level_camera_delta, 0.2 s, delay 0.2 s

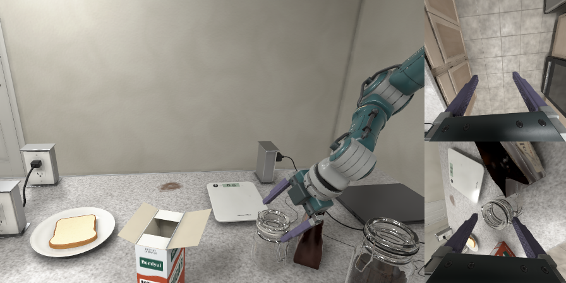R 162 384 539, -38 83 40, 36 53 -77, 80. L 121 250 -106, 0 100 0, 15 0 -99, 80. Camera 516, 2 36 93, 100 -4 0

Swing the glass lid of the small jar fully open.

R497489504500500500500 L500500500
